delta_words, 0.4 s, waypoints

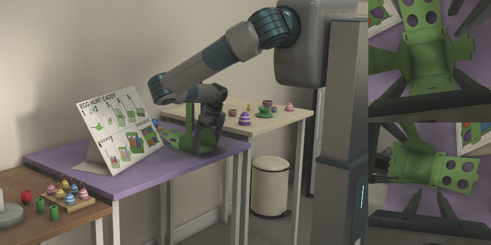R 64 598 2125, 2 98 -19, -79 13 60, 50. L 94 646 1981, -17 97 15, 68 0 74, 122. Base. Camera 661, 0 26 97, 100 0 0

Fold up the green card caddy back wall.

R left 6 down 12 tipaway 2 tipright 1 L right 1 close 2 B500500500
